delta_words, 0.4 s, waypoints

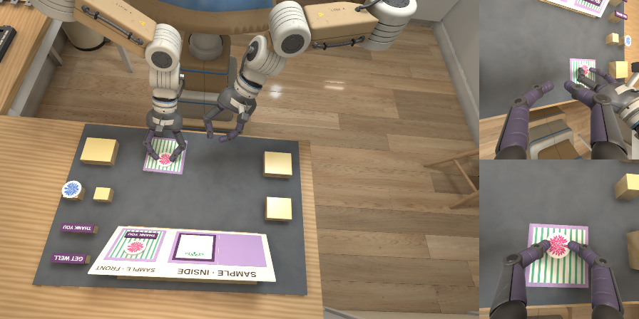R -150 687 302, -9 84 -53, -100 -7 6, 28, tips 0 -23 146, 0 22 147. L -3 593 325, -40 84 -35, -91 -41 6, 16, tips 0 16 146, 0 -16 146. Base. Camera 718, 9 91 40, 100 -10 0

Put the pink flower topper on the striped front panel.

R left 1 up 3 tipleft 1 open 43t500477500i500523500 L left 1 tipaway 0 close 1t500499500i500500500 B500501500
